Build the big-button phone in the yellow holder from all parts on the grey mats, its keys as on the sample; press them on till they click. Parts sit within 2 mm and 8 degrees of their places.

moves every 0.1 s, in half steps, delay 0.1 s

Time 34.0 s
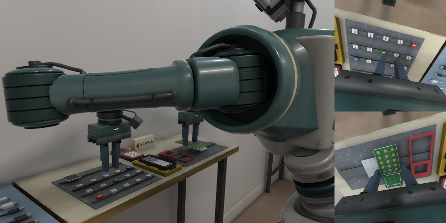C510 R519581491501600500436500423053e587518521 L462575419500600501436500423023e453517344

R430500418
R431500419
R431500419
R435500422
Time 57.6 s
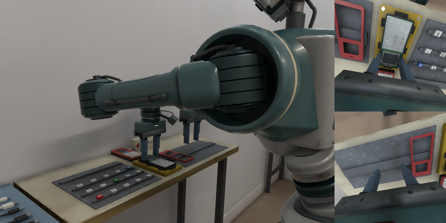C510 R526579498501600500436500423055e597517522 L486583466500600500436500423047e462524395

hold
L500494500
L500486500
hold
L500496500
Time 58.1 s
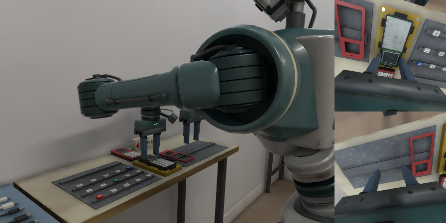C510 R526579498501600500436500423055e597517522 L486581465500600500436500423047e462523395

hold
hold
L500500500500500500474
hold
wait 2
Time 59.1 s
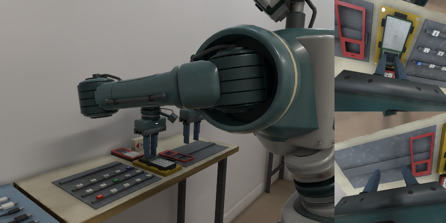C510 R526579498501600500436500423055e597517522 L486581465500600500436500423021e462524395

L500516500
L500512500
hold
hold
L500504500
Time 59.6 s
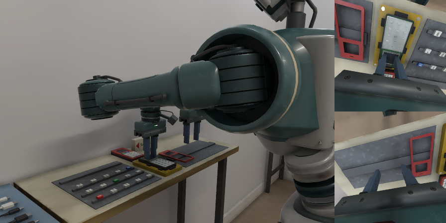C510 R526579498500600500436500423055e597517522 L486582466500600500436500423021e462524395

L500494500
L493490488
L481490467e479490463
L470496443e470488443
L461500423
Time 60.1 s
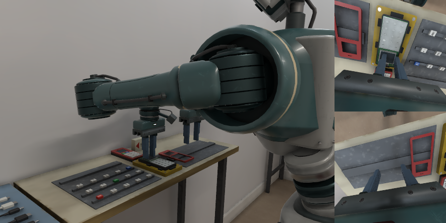C510 R526579498500600500436500423055e597517522 L483581459499600500436500423021e459523388

L455500413
L453500409
L453500409
L453500409
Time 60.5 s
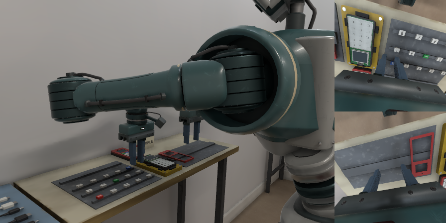C510 R526579498500600500436500423055e597517522 L475581442500600501436500423021e453522368

L457502416
L464506428e499490425
L476514449
L489524476
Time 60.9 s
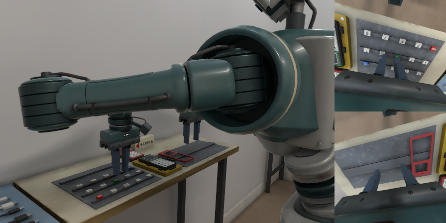C510 R526578498500600500436500423055e597517522 L466582426500600501436500423021e452521351

L496524493
hold
L500502500
hold
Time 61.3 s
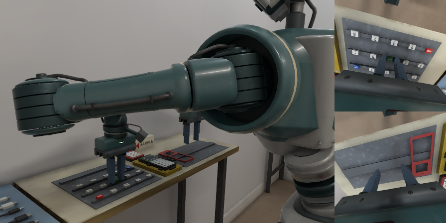C510 R526579498501600500436500423055e597517522 L465585424500600500436500423021e453522350

hold
L500500500500500500489
hold
hold
hold
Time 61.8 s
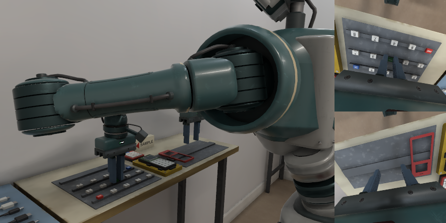C510 R526579498501600500436500423055e597517522 L465585424500600500436500423014e453522350

L501488502
L504468507500498500496
L517460522500500500505
L537470548
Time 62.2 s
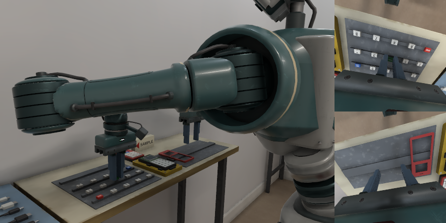C510 R526579498501600500436500423055e597517522 L466581425500600501436500423014e452520352

L553486569
L558496578e506502591
L558500578e511502588
L558500578e517506587
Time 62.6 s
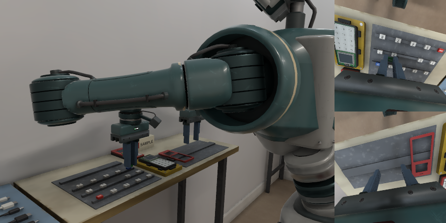C510 R526579498501600500436500423055e597517522 L477578439500600500436500423014e453521371

L558500573e522506584
L552500567e525502576
L539504552
L524512530
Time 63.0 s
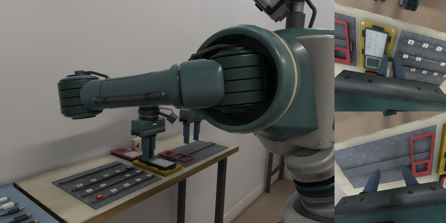C510 R526579498501600500436500423055e597517522 L488578454500600500436500423014e458522387

L511514512
hold
hold
L500500500
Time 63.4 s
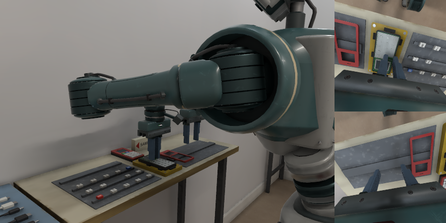C510 R526579498501600500436500423055e597517522 L490580457500600500436500423014e459523389

hold
L500502500
L498508501
L498512501
L500512500
L500512500
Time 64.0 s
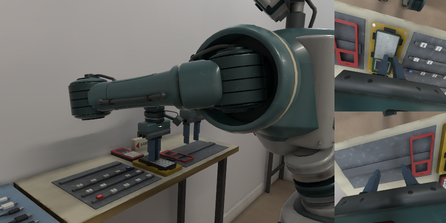C510 R526579498501600500436500423055e597517522 L490582457500600500436500423014e459524389

L502516499
L502518499
hold
L500510500
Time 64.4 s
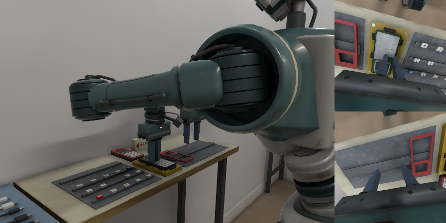C510 R526579498500600500436500423055e597517522 L490582457499600501436500423014e460524389

L500504500
L500500500
hold
hold
L500500500500500500515
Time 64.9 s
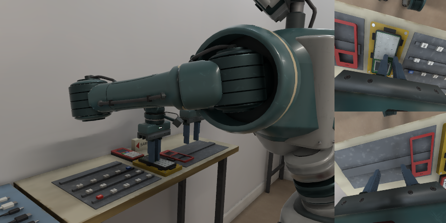C510 R526579498501600500436500423055e597517522 L490582457499600500436500423014e460524389

L500500500500500500507
hold
hold
L500494500
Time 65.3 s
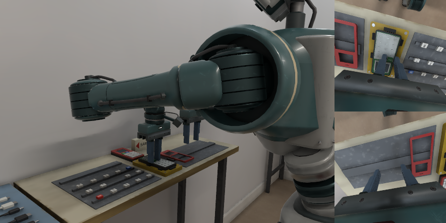C510 R526579498501600500436500423055e597517522 L490582457499600500436500423021e460524389

L500482500
L490480487
L474490466
L455500445
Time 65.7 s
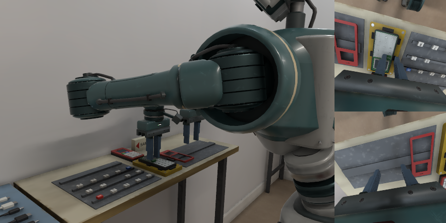C510 R526579498500600500436500423055e597517522 L488579454499600500436500423021e458523385

L442502427e471492413
L437502416e474490402
L432504412e480490396
L432504412
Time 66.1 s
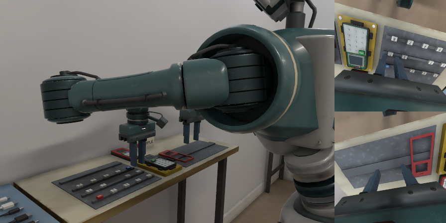C510 R526579498501600500436500423055e597517522 L475580437500600501436500423021e453521365

L432502412
L432502412
L433504414
L438506418
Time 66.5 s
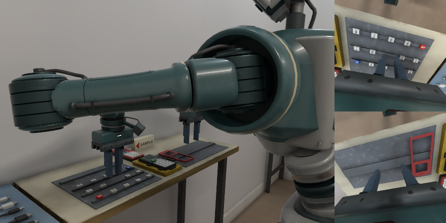C510 R526579498500600500436500423055e597517522 L460581418500600501436501423021e453520343

L445508428
L460514447
L481524474e506496478
L494524494
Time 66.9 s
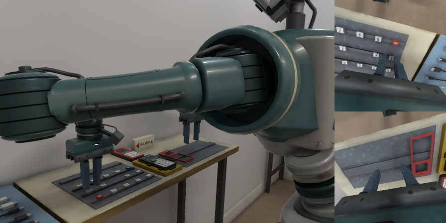C510 R526579498500600500436500423055e597517522 L452584407500600501436501423021e456519332

L498512501
L500504500
hold
hold
L500500500500500500489
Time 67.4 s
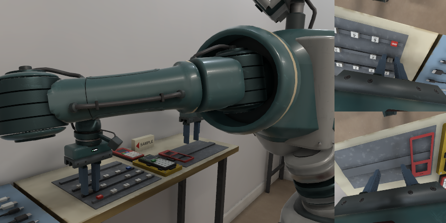C510 R526579498501600500436500423055e597517522 L452585407500600501436500423021e456519333

hold
hold
hold
L503486505
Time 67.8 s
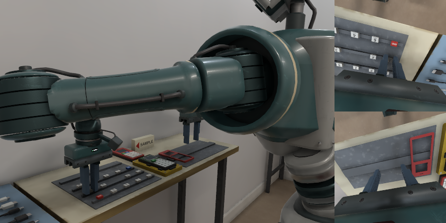C510 R526579498501600500436500423055e597517522 L452585407500600501436500423014e456519333

L509462511500500500496
L527456531500500500505
L551474558
L567492577
